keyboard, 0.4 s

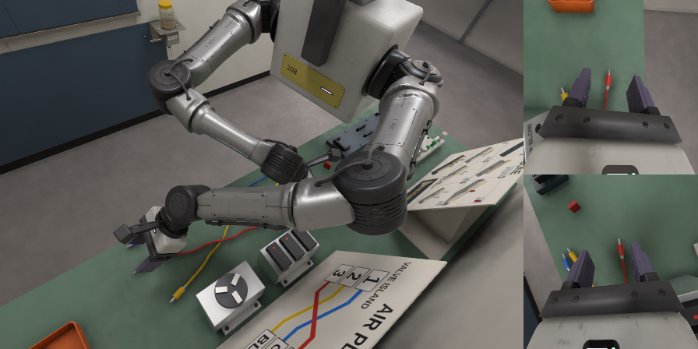R 203 615 443, 59 75 30, 42 3 -91, 59. L -186 620 231, -61 73 -33, -47 1 88, 58. Base. Camera 714, 9 80 60, 99 -11 0

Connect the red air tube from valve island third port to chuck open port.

R> d13 f8 s3 k1 q1 l2 L> a1 f5 w1
